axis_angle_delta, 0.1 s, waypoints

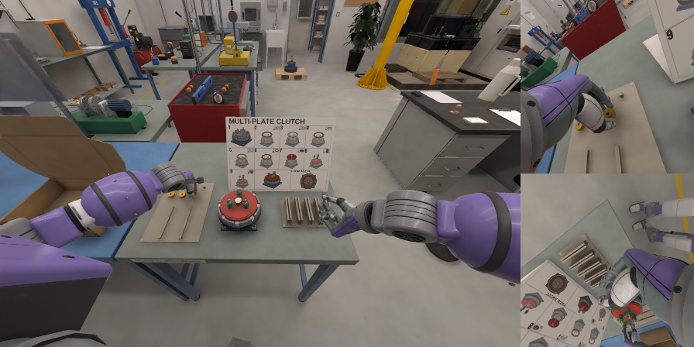R 410 -91 1021, 75 57 -33, -36 -6 -93, 14, tips 14 23 124, 24 50 125, 7 52 125, -10 43 56. L 449 388 893, 0 0 -100, -88 -47 0, 20, tips 16 -30 124, 24 -64 125, 6 -64 125, -10 -41 60. Base. Head 14 45. Camera 82 20 1437, 69 17 -70, 24 -97 0

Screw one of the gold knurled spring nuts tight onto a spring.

right position: 0.0 0.1 0.0; rotation: -0.74 -0.42 0.53 0.7; gripper: 1.4; thumb: 0.0 0.0 0.0; index: 0.0 0.0 0.1; middle: 0.0 0.0 0.0; ring: 0.0 -0.1 0.1
left position: -0.5 -2.2 4.3; gripper: 0.5; thumb: 0.1 -1.1 -0.3; index: -0.1 0.5 -0.2; middle: 0.0 0.5 -0.2; ring: 0.0 -0.1 -0.2
base: 0.0 0.0 0.0
head: 0.1 -0.6
